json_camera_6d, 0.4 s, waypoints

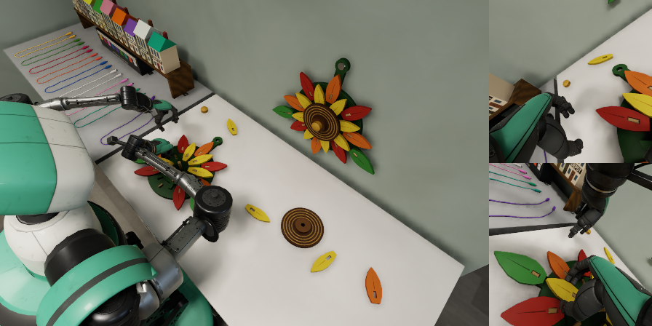R -317 -12 1042, -2 60 80, 33 -75 57, 34, tips 14 19 125, 23 67 125, 6 68 125, -10 43 56, -22 42 51. L -310 -159 1116, 1 61 79, -61 64 -48, 49, tips 15 -15 124, 24 -79 125, 7 -79 125, -10 -40 66, -22 -39 60. Base. Camera 855, 0 -61 -79
{"right": {"position": [-0.317, -0.012, 1.042], "rotation": [-0.944, -0.273, 0.185, 0.330, -0.753, 0.569], "gripper": 0.034, "thumb": [0.014, 0.019, 0.125], "index": [0.023, 0.067, 0.125], "middle": [0.006, 0.068, 0.125], "ring": [-0.010, 0.043, 0.056], "little": [-0.022, 0.042, 0.051]}, "left": {"position": [-0.310, -0.159, 1.116], "rotation": [0.795, 0.476, -0.375, -0.607, 0.636, -0.477], "gripper": 0.049, "thumb": [0.015, -0.015, 0.124], "index": [0.024, -0.079, 0.125], "middle": [0.007, -0.079, 0.125], "ring": [-0.010, -0.040, 0.066], "little": [-0.022, -0.039, 0.060]}, "base": [0.000, 0.000, 0.000]}

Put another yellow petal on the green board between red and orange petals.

{"right": {"position": [-0.315, -0.025, 1.022], "rotation": [-0.941, -0.280, 0.191, 0.339, -0.751, 0.567], "gripper": 0.048, "thumb": [0.015, 0.011, 0.125], "index": [0.023, 0.079, 0.125], "middle": [0.006, 0.078, 0.125], "ring": [-0.010, 0.042, 0.060], "little": [-0.022, 0.041, 0.053]}, "left": {"position": [-0.310, -0.162, 1.113], "rotation": [0.795, 0.477, -0.375, -0.607, 0.636, -0.477], "gripper": 0.042, "thumb": [0.015, -0.020, 0.124], "index": [0.024, -0.075, 0.125], "middle": [0.007, -0.075, 0.125], "ring": [-0.010, -0.040, 0.065], "little": [-0.021, -0.039, 0.059]}, "base": [0.000, 0.000, 0.000]}
